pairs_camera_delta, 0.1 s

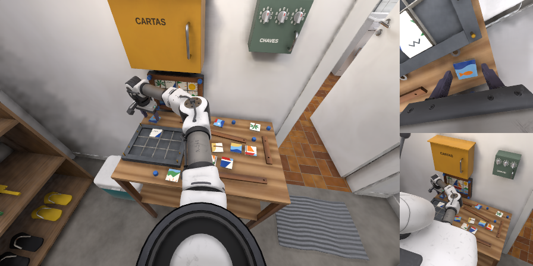R -273 -92 855, 4 52 85, -94 -28 21, 66. Base. Camera 629, 0 -65 -76

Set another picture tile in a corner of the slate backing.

position x=+2 y=+6 z=+9 rotation rx=+0.0 ry=+0.7 rz=+0.0
